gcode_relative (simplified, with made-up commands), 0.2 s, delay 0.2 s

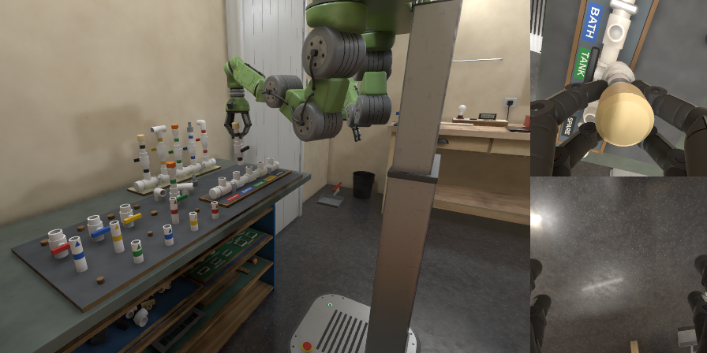R 261 -543 164, 0 -1 -100, 99 -16 0, 126, tips 18 -74 147, 18 74 147, -18 74 147, -18 -74 147. L 534 3 236, 0 1 -100, 96 28 0, 15, tips 19 16 147, 18 -15 146, -18 -7 143, -18 6 143. Base. Camera -163 874 417, 52 -79 -31, -84 -54 -2

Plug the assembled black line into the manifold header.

T2 G91 G1 X-10.8 Y-47.8 Z-0.9 A0.0 B0.0 C0.0 S0.5
